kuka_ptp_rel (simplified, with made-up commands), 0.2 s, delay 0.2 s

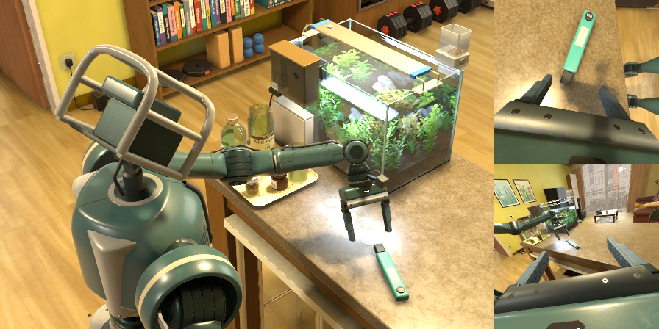R joints -17 29 66 114 -60 90 -54, 304 -427 250, 72 69 -7, 69 -72 3, 110. L joints 63 9 -45 47 73 -88 108, 598 54 61, -7 -51 -86, -99 11 1, 89. Torso joints 483. Camera -145 -1005 1207, 30 75 -59, 91 -41 -5

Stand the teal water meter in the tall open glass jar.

L: PTP_REL {A1 -0.54, A2 -0.75, A3 -0.12, A4 -1.38, A5 -0.38, A6 1.16, A7 -0.91}
